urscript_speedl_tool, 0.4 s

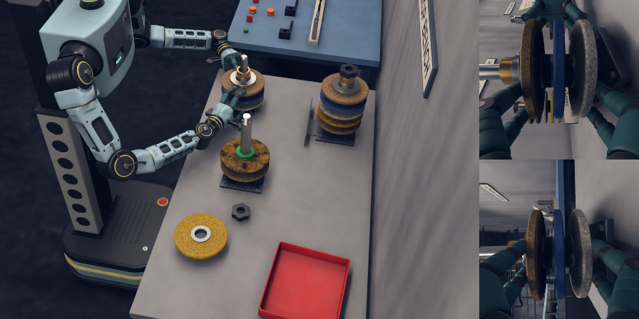R 23 1214 1418, 52 5 85, -3 100 -4, 70, tips 19 -42 130, 19 43 131, -19 43 131, -19 -42 131. L 33 1214 1549, 39 5 -92, -2 100 5, 69, tips 19 42 130, 19 -43 131, -19 -43 131, -19 43 131. Base. Camera 1291, 2 73 69, 100 -2 0

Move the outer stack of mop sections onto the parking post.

speedl(in_tool([0.000, 0.000, 0.000, 0.00, 0.00, 0.00]), a=5) # right
rq_move(72) # right
set_thumb([0.000, -0.034, 0.002]) # right
set_index([0.000, 0.050, 0.002]) # right
set_middle([0.000, 0.050, 0.002]) # right
set_ring([0.000, -0.046, 0.002]) # right
speedl(in_tool([0.000, 0.000, 0.000, 0.00, 0.00, 0.00]), a=5) # left
rq_move(71) # left
set_thumb([0.000, 0.038, 0.002]) # left
set_index([0.000, -0.051, 0.002]) # left
set_middle([0.000, -0.051, 0.002]) # left
set_ring([0.000, 0.051, 0.002]) # left
set_base([0.000, 0.000, 0.000])
